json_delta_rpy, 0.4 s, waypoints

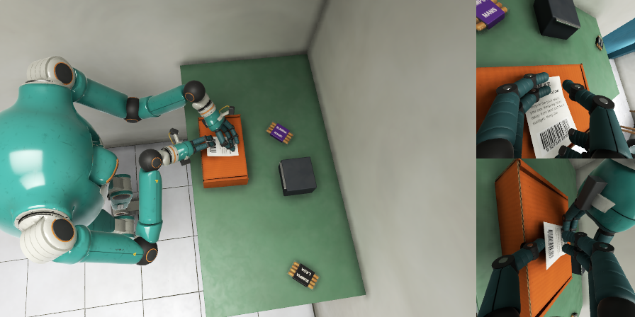R 484 59 914, 80 34 -50, 54 -4 84, 25, tips 0 -25 145, 12 18 146, -12 18 146. L 570 48 908, 47 -61 -64, -31 -79 53, 19, tips 0 19 146, 12 -18 146, -12 -15 146. Base. Camera 450 -438 2116, 10 33 -94, 99 -16 5

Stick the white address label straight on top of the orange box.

{"right": {"position": {"x": -5.6, "y": 1.0, "z": 0.4}, "rotation": {"roll": 0.1, "pitch": 0.4, "yaw": 0.2}, "grip": 0.17, "thumb": {"thumb_x": 0.0, "thumb_y": 4.4, "thumb_z": -0.6}, "index": {"index_x": 0.0, "index_y": 0.1, "index_z": 0.0}, "middle": {"middle_x": 0.0, "middle_y": 0.1, "middle_z": 0.0}}, "left": {"position": {"x": 0.8, "y": 0.0, "z": -9.5}, "rotation": {"roll": 0.0, "pitch": 0.6, "yaw": 0.0}, "grip": 0.26, "thumb": {"thumb_x": 0.0, "thumb_y": 0.7, "thumb_z": 0.0}, "index": {"index_x": 0.0, "index_y": 0.6, "index_z": 0.1}, "middle": {"middle_x": 0.0, "middle_y": -28.6, "middle_z": 5.0}}, "base": {"forward": -0.2, "left": 0.0, "turn_left": 0.0}}
